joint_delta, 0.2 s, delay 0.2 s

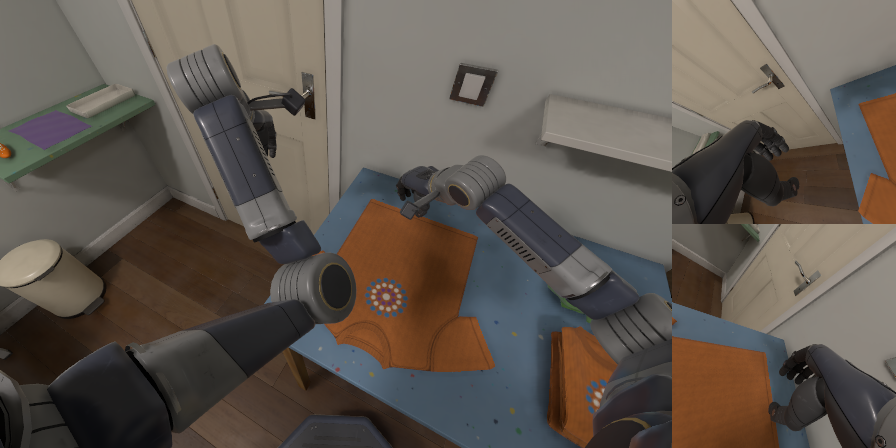R joints 45 61 -76 92 41 -61 11, 600 -164 958, 20 -12 -97, 87 48 13, 43, tips 15 20 124, 21 76 125, 4 79 125, -12 78 122, -27 80 109. L joints -36 68 45 90 -40 -98 -25, 585 161 1091, 0 0 -100, -100 0 0, 41, tips 16 -21 124, 21 -76 125, 4 -78 125, -12 -78 122, -28 -80 109. Torso joints 602. Base. Camera 112 2 1459, 64 2 -77, 4 -100 0

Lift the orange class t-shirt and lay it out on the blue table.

R428512495327583637306502t499497500i500500500m500498500l500499500 L500500500500500500500503t499504500i500499500m500501500l500501500
